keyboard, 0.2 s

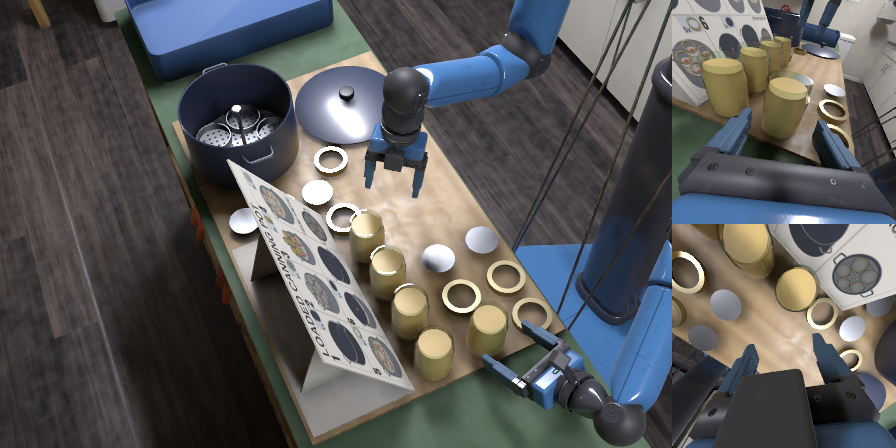R 32 1145 883, -10 99 -10, -97 -7 25, 78. L 218 1221 581, -60 33 73, 77 0 64, 86. Base. Camera 1288, -5 82 57, 100 6 0

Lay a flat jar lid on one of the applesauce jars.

R> d36 f17 s34 i4 q7 l2
